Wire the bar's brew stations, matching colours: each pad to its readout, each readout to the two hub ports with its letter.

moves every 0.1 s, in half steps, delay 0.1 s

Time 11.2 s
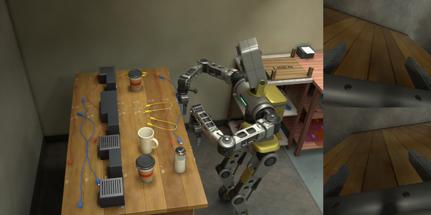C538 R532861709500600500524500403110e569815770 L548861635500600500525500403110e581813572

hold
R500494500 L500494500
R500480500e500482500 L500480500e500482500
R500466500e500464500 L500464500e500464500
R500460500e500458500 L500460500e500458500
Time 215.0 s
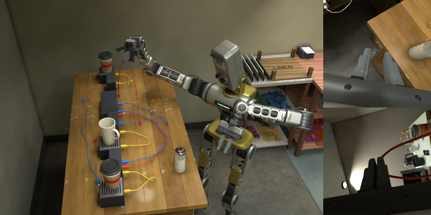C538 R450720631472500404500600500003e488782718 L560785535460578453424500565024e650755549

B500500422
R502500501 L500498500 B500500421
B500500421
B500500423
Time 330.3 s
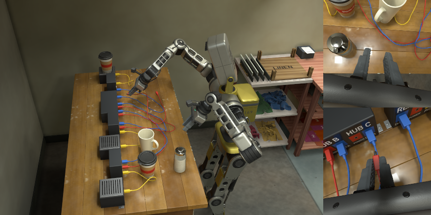C538 R447816683436577499498500600010e522766743 L526781569443582501502500600025e598778527

R471522479500482500500
R479520489500492500500
R488512497
R496504500
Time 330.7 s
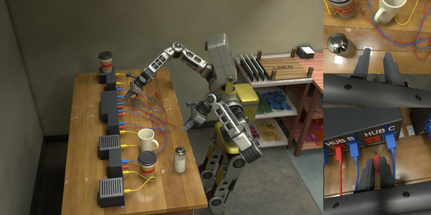C538 R441820678437577490485500599010e519769740 L526781569443582501502500600025e598778527

hold
hold
R490502501
R483502501
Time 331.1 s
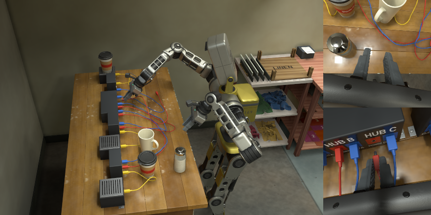C538 R440820678437577491485500599010e519769740 L526781569443582501502500600025e598778527

R481500497
R481498497
R485500497499500502500
R487500499
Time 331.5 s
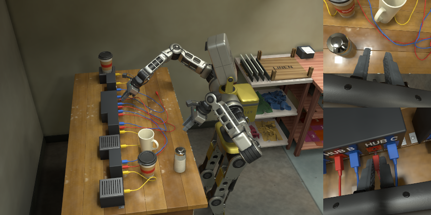C538 R436820678436577490485500599010e518770738 L526781569443582501502500600025e598778527

R481500497
R476500497499500502500
hold
R487502499
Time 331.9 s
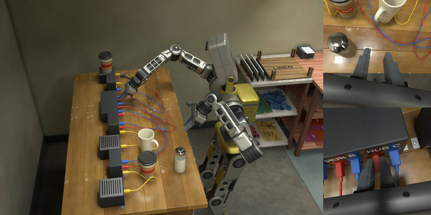C538 R433820677436576490485501599010e516771736 L527781569443582501502500600025e598778527

R490502501501500503500
hold
R498502499500500500500
hold
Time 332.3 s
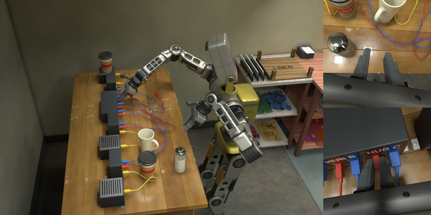C538 R433820677436576490485500599010e516771736 L526781569443582501502500600025e598778527

hold
hold
R500500500
hold
hold
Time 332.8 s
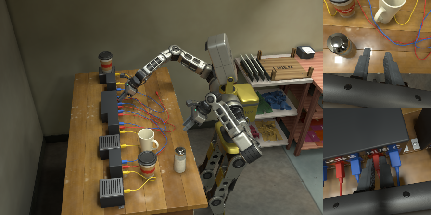C538 R433820677436576490485500599010e516771736 L526781569443582501502500600025e598778527

hold
R498500499500500500510
R500500500500500500509
hold
R500496500
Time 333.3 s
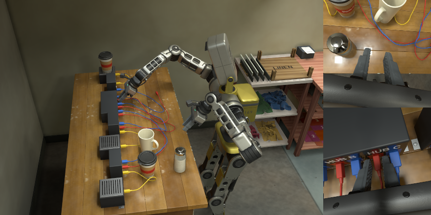C538 R433820677436576490485500599019e516771736 L526781569443582501502500600025e598778527

R502486501
R514474504499504502500
R534466510499510502500
R558466513500522500500
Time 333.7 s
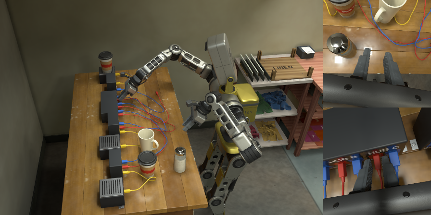C538 R435816678435576491487501599019e519768738 L526781569443582501502500600025e598778527

R580472520501538498503
R596482528501552498500
R605490532501558498500e525456495
R610496532501562498500
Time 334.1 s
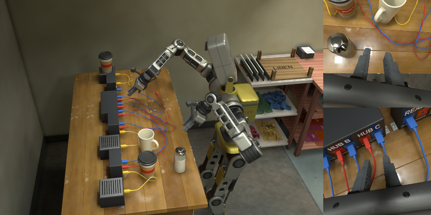C538 R454811683436576511518501598022e524760739 L526781569443582501502500600025e598779527

R612498534501564498505
R612502534499562497500
R613508532499562497500e512472481
R604514531501560498500
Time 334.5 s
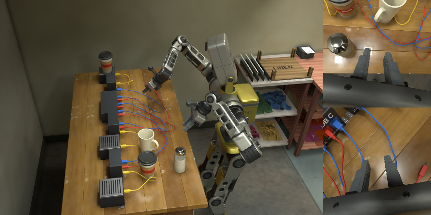C538 R478811690448577538560501580027e527753736 L526781569443582501502500600025e598779527

R589520528501556498500
R563522521499544497500
R535520513499530497503
R515514507501518498500
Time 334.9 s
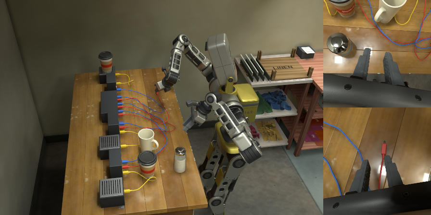C538 R495815696465577554585501553027e527752734 L526781569443582501502500600025e598779527

hold
hold
hold
hold
R496508507500498500500
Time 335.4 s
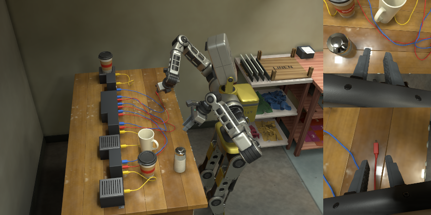C538 R496816696469577556587500548030e526752733 L526781569443582501502500600025e598779527

R489518517500494500500
R482530531498490499500
R477538540500490500500
R480538535500492500500
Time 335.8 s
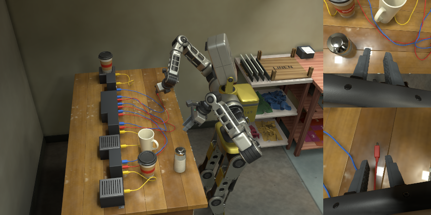C538 R493821701466577554585500553030e526756739 L526781569443582501502500600025e598779527

R486532522500494500500
R492522512
R497512505
R499506502
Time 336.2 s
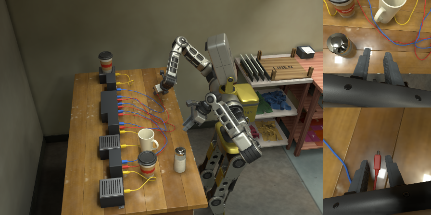C538 R490827706464577553583500556030e526759742 L526781569443582501502500600025e598779527

hold
R500502500500500500470
hold
hold
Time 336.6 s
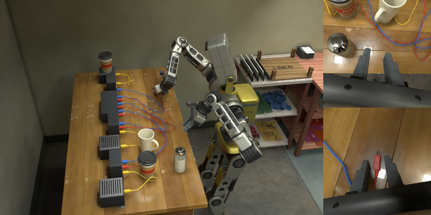C538 R490827706464577553583500556011e526759742 L526781569443582501502500600025e598779527

hold
hold
hold
R499492502
R494482501500498500500
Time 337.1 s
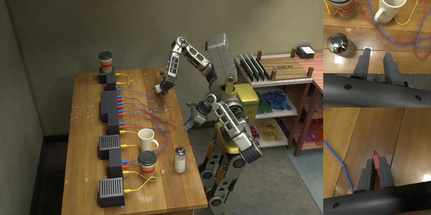C538 R490826706464577553583500556011e526759742 L526781569443582501502500600025e598779527

R478468505500486500500e517488514
R456462510500472500500e525492528
R428466516500456500500e526508545
R407474519500444500500e526522555
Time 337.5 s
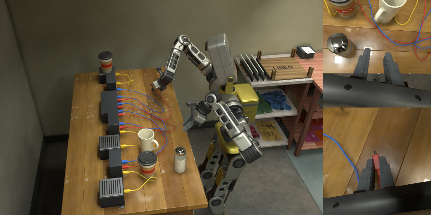C538 R480819708455577545570500571011e530759748 L526781569443582501502500600025e598778527

R397482520500436500500e522542559
R395486518499434502500e517554556
R394488520499434502500
R395492518499434502500
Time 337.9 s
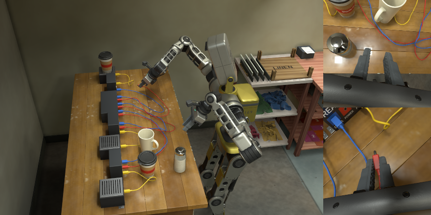C538 R455816713438577514523500597010e534768759 L526781569443582501502500600025e598778527

R401500517499438502500
R410508514501446503500
R428516508501464503500
R447522501499480502500
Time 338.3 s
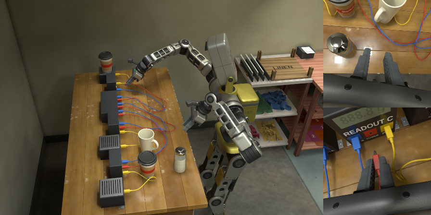C538 R437818716436577493489500599010e532774761 L526781569443582501502500600025e598778527

R467520496500490500500
R483514496
hold
hold
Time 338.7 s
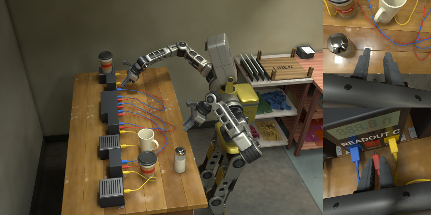C538 R434821715437577491486500599010e529776758 L526781569443582501502500600025e598778527

hold
R491498496497500501500
R482496495
R482498495500498500500
R485500497
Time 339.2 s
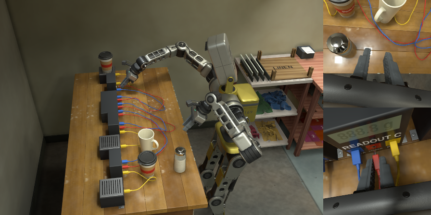C538 R431820714437577490486501599010e528776757 L526781569443582501502500600025e598778527

R483500496499500502500e490494486
R479500496
R481500497500500504500
hold
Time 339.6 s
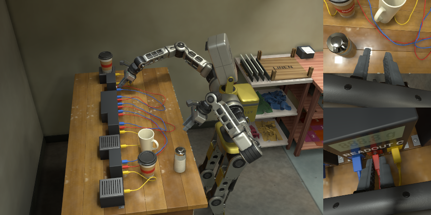C538 R428820714437577490486501599010e526775754 L527781569443582501502500600025e598778527

hold
R498502499500500500500
hold
hold
